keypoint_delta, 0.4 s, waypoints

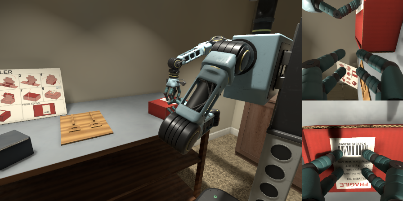R 142 291 958, 0 100 0, -73 -1 -68, 32, tips 19 -24 131, 19 24 131, -19 24 131, -19 -25 131. L 119 283 792, -68 5 73, 3 100 -4, 17, tips 19 14 131, 19 -20 131, -19 -19 131, -19 14 131. Base. Camera 385, 1 30 95, 100 -2 0

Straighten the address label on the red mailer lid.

R510489489503501505498501497t499500500i500501501m500499500r500500500 L500501500m500501500r500499499 B500500500
